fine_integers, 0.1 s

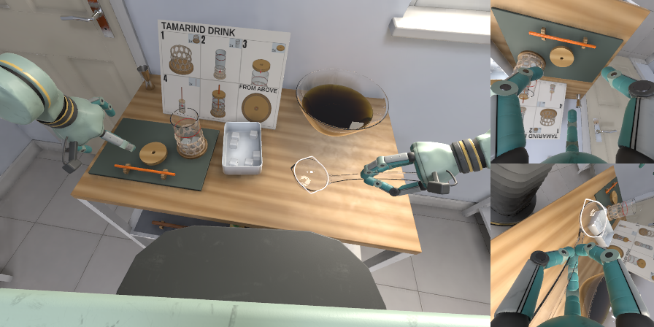R 381 -261 173, 9 74 -67, 90 22 37, 0, tips 0 -5 145, 11 7 145, -5 3 145. L 450 345 199, 42 4 -90, -53 82 -22, 100, tips 0 58 147, 50 -29 147, -50 -29 147. Base. Head 3 56. Camera 96 3 629, 56 3 -83, 5 -100 0
38053,-26065,17279,-14278,-21490,-10290,0,0,-480,14483,1137,683,14511,-468,346,14512,45036,34538,19898,-8286,25801,-1350,9997,0,5804,14685,4999,-2905,14689,-5029,-2908,14691,0,0,0,489,9717

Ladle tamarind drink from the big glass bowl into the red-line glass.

38065,-26033,17315,-14258,-21475,-10319,3926,0,2294,12299,-2348,-1320,11319,2920,-1649,11019,45043,34557,19900,-8289,25801,-1357,10001,0,5823,14683,4981,-2865,14681,-5073,-2895,14657,12,-7,4,492,9716
